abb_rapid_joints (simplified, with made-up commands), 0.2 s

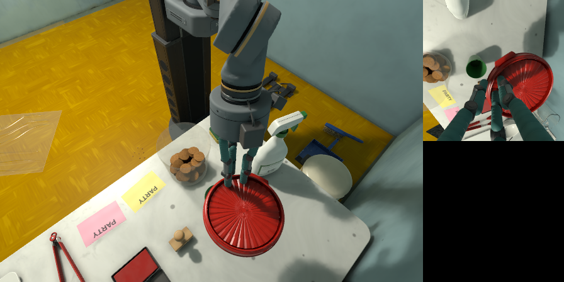R joints 23 17 37 82 -13 52 5, 595 -385 254, 22 -18 -96, 85 52 10, 24. Torso joints 773. Camera 711 -557 710, -40 36 -84, 67 74 0
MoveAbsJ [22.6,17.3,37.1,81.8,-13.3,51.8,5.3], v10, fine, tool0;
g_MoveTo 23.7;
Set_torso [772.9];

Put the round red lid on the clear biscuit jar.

MoveAbsJ [25.7,18.4,33.6,86.4,-13.9,56.4,-0.7], v300, fine, tool0;
g_MoveTo 0.2;
